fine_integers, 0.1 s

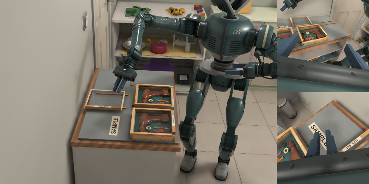R 687 -407 170, 77 -11 -63, -14 -99 0, 14. L 433 97 283, -14 -96 -25, -98 17 -10, 110. Base. Camera 2007 234 1032, -80 -32 -51, -39 92 3
68742,-40739,16991,27762,-1980,13315,1448,43293,9675,28348,12066,-15521,10535,11000,0,0,0

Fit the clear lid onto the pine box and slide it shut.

69107,-41834,16308,26853,-4307,12929,1448,43293,9666,28336,12066,-15522,10534,11000,2,9,1
